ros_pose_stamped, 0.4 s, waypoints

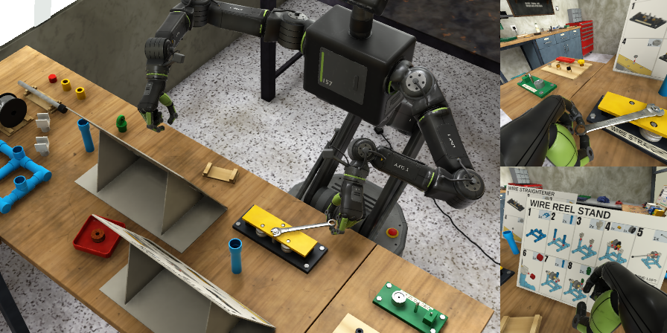R 555 -282 146, 2 52 -86, 100 -1 1, 8, tips 18 31 107, 18 63 108, 7 44 74, -10 40 66, -22 39 59. L 494 235 40, 42 -29 -86, -62 -78 -5, 5, tips 17 -33 106, 19 -60 108, 6 -46 63, -11 -43 55, -22 -42 50. Base. Camera 1493 802 1497, -52 -44 -73, -63 78 -2
right_pose: {position: {x: 0.5548, y: -0.2821, z: 0.1462}, orientation: {x: -0.681, y: -0.681, z: -0.196, w: 0.185}}
right_gripper: {position: 0.0075}
right_thumb: {thumb_x: 0.0180, thumb_y: 0.0308, thumb_z: 0.1066}
right_index: {index_x: 0.0177, index_y: 0.0626, index_z: 0.1078}
right_middle: {middle_x: 0.0067, middle_y: 0.0440, middle_z: 0.0738}
right_ring: {ring_x: -0.0098, ring_y: 0.0402, ring_z: 0.0656}
right_little: {little_x: -0.0215, little_y: 0.0394, little_z: 0.0594}
left_pose: {position: {x: 0.4944, y: 0.2353, z: 0.0398}, orientation: {x: 0.908, y: -0.325, z: 0.257, w: 0.067}}
left_gripper: {position: 0.0054}
left_thumb: {thumb_x: 0.0171, thumb_y: -0.0326, thumb_z: 0.1058}
left_index: {index_x: 0.0187, index_y: -0.0604, index_z: 0.1079}
left_middle: {middle_x: 0.0061, middle_y: -0.0456, middle_z: 0.0627}
left_ring: {ring_x: -0.0106, ring_y: -0.0434, ring_z: 0.0552}
left_little: {little_x: -0.0221, little_y: -0.0421, little_z: 0.0502}
base: {forward: 0.0000, left: 0.0000, turn_left: 0.000}

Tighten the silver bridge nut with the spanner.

right_pose: {position: {x: 0.5548, y: -0.2820, z: 0.1461}, orientation: {x: -0.681, y: -0.681, z: -0.196, w: 0.185}}
right_gripper: {position: 0.0074}
right_thumb: {thumb_x: 0.0175, thumb_y: 0.0315, thumb_z: 0.1061}
right_index: {index_x: 0.0183, index_y: 0.0620, index_z: 0.1079}
right_middle: {middle_x: 0.0067, middle_y: 0.0440, middle_z: 0.0739}
right_little: {little_x: -0.0212, little_y: 0.0387, little_z: 0.0586}
left_pose: {position: {x: 0.4977, y: 0.2379, z: 0.0401}, orientation: {x: 0.902, y: -0.339, z: 0.258, w: 0.072}}
left_gripper: {position: 0.0000}
left_thumb: {thumb_x: 0.0190, thumb_y: -0.0376, thumb_z: 0.1038}
left_index: {index_x: 0.0201, index_y: -0.0513, index_z: 0.1029}
left_middle: {middle_x: 0.0062, middle_y: -0.0456, middle_z: 0.0628}
left_ring: {ring_x: -0.0104, ring_y: -0.0431, ring_z: 0.0551}
left_little: {little_x: -0.0217, little_y: -0.0419, little_z: 0.0505}
